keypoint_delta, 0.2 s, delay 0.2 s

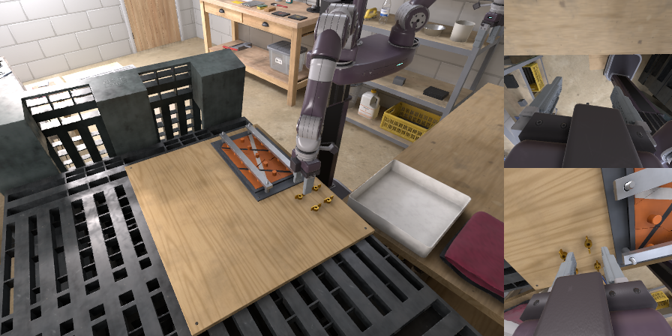R 157 693 722, 0 100 0, -40 0 92, 50. L 1022 465 1382, 0 100 0, -87 0 -50, 94. Base. Camera 1672, -1 65 76, 100 1 0

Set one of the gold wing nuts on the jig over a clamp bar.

R498511501492499518508499481 L500500500500500500500500500 B500500500
